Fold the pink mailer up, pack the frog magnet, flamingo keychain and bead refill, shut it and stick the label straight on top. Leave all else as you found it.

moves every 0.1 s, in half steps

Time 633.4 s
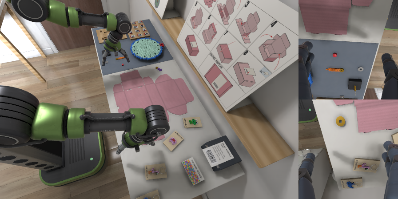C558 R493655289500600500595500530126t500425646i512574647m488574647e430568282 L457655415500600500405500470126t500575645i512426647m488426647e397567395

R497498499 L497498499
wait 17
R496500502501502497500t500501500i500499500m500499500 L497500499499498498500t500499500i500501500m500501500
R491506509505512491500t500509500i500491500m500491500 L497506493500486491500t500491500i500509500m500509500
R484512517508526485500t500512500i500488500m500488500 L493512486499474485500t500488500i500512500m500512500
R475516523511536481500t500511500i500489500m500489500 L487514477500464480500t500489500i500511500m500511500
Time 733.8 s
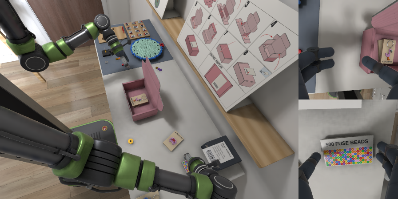C558 R556674268514599506540500408108t500437646i512562647m488562647e472599266 L476651403539592494533479408046t500532629i512469630m488469630e378613374

hold
hold
hold
Rt500504500i500497500m500497500
Rt500505500i500496500
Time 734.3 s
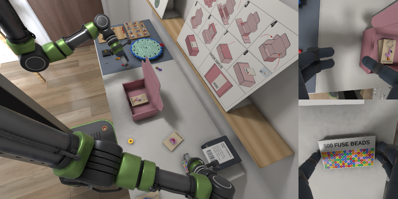C558 R556675268514599506540499408107t500438646i512561647m488562647e473599266 L476651403539592494533479408046t500532629i512469630m488469630e378613374

Ri500496500m500496500
Rt500505500i500496500m500496500
Rt500505500i500496500
Rt500502500i500496500m500496500
Ri500499500m500499500
Rt500505501i500497501m500497501
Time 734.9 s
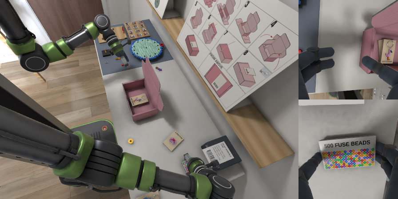C558 R556675268514599506540499408097t500443646i512557647m488557647e473599266 L476651403539592494533479408046t500532629i512469630m488469630e378613374

Rt500510501i500494501m500495501
Rt500510501i500493501m500494501
Ri500492501m500493501
Rt500509500m500492500
R498496501
R498492501
R497486499
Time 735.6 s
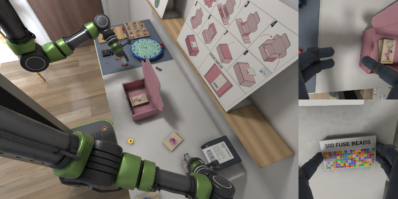C558 R556675268514599506540499408095t500445645i512557647m488557647e473599266 L476651403539592494533479408046t500532629i512469630m488469630e378613374

R497476499
R497466499
R498454501
R498450501
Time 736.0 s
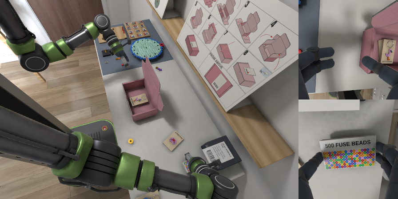C558 R556670268515599506540499408095t500445645i512557647m488557647e472600266 L476651403539592494533479408046t500532629i512469630m488469630e378613374

R498462501
hold
hold
hold
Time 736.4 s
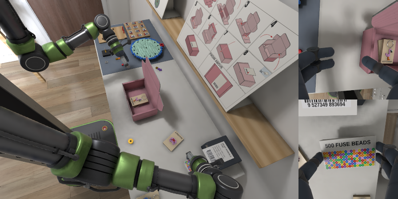C558 R556665268514599506540499408095t500445645i512557647m488557647e471600266 L476651403539592494533479408046t500532629i512469630m488469630e378613374

R486478513499502498500
R470462530499504494500
R444452555498506490500
R425456575498508487500
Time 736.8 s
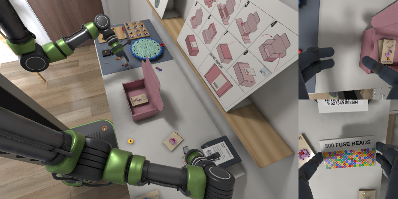C558 R551660274518598504537497407095t500445645i512557647m488557647e464604269 L477651403539592494533479408046t500532629i512469630m488469630e378613374

R411462588499506489500
R407466593
R405472594500502496500
R407476593
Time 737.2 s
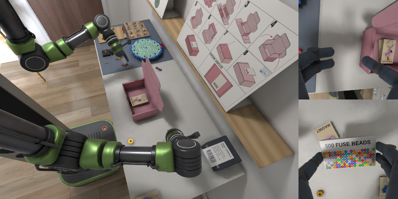C558 R535654290523597503535495406095t500445645i512557647m488557647e445611275 L476651403539592494533479408046t500532629i512469630m488469630e378613374

R408480595501500497500
R408480595502498499500
R409482598
R412484599
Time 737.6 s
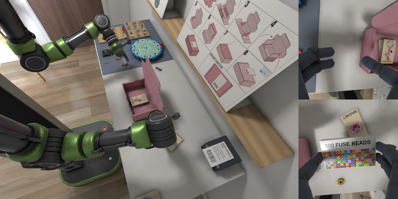C558 R519651307524597503535494406095t500445645i512557647m488557647e430613277 L476651403539592494533479408046t500532629i512469630m488469630e378613374

R416486604503498501500
R420488606
R426490610
R429492611504500503500
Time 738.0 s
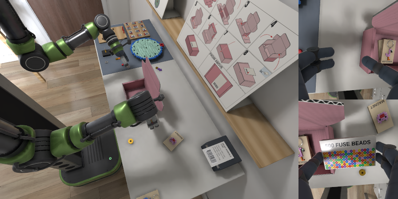C558 R506649326523597504536495407095t500445645i512557647m488557647e422613276 L476651403539592494533479408046t500532629i512469630m488469630e378613374

R432496614504500505500
R436500617504502505500
R442508620503502507500
R449518617502502510500
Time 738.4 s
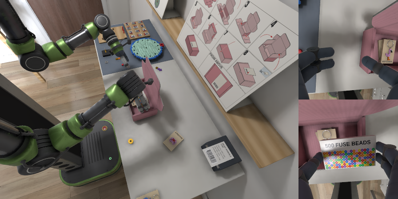C558 R495650346520598505535497406095t500445645i512557647m488557647e422613275 L476651403539592494533479408046t500532629i512469630m488469630e378613374

R463544595501502511500
R478566570501502511500
R489576538
R494570516
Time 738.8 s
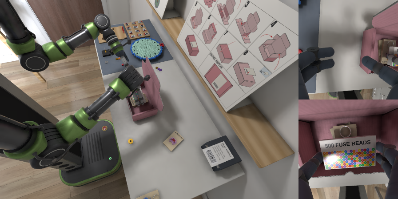C558 R491661358515599504534499406095t500445645i512557647m488557647e427613279 L476651404539592493533479408046t500532629i512469630m488469630e378613374

R496556502
R498540496
R499524498
R499510498
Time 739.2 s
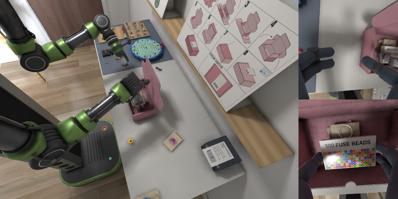C558 R491668358515599505534499406095t500445645i512557647m488557647e427613279 L476651403539592493533479408046t500532629i512469630m488469630e378613374

hold
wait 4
R498500496
hold
hold
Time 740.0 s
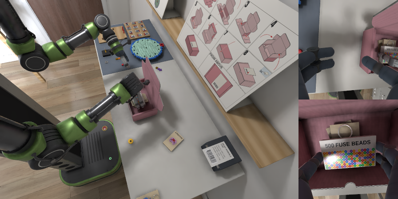C558 R491668358515599505534500406095t500445645i512557647m488557647e426613279 L476651403539592493533479408046t500532629i512469630m488469630e378613374

hold
Rt500508501i500493500m500493501
Rt500504502i500497501m500496502
Rt500495503i500505502m500504502
Rt500487501i500509501m500509501
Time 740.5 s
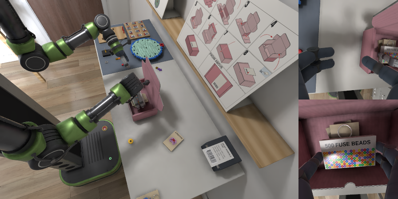C558 R491668358515599505534500406097t500444647i512558648m488558648e426613279 L476651403539592493533479408046t500532629i512469630m488469630e378613374

Rt500484500i500512500m500512500
Ri500509499
Rt500492499i500509499m500509499
Rt500496499
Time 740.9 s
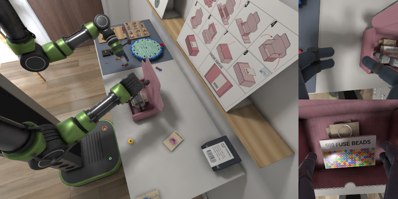C558 R491668358515599505534500406126t500428646i512571647m488571648e426613279 L476651403539592493533479408046t500532629i512469630m488469630e378613374

Ri500503499
R500496500t500503499i500496499m500497499 Lt500497500i500503500m500503500
R500486500t500511500i500488500m500488500 L504496500503504496500t500497499i500502500m500502500
R499472498t500511500i500489500 L513492498505510496500t500497500i500503500m500503500
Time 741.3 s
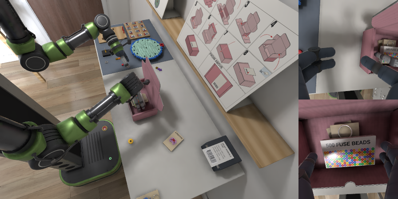C558 R491667358515599505534500406116t500433646i512566647m488566647e426613279 L477650404540591494532480408042t500530629i512470630m488471630e378613374

R499456498t500511500i500489500m500490500 L517488499507514492500t500496499i500503500m500503500
R499446498t500510499i500489499m500490499 L519488498509516491500t500492497i500506498m500506498
R501436497499498498500t500510499i500489499m500490499 L519488498509516491500t500500501i500501500m500500501
R502432490501496497500t500511500i500489500m500489500 L522486499509516491500i500499501m500499501
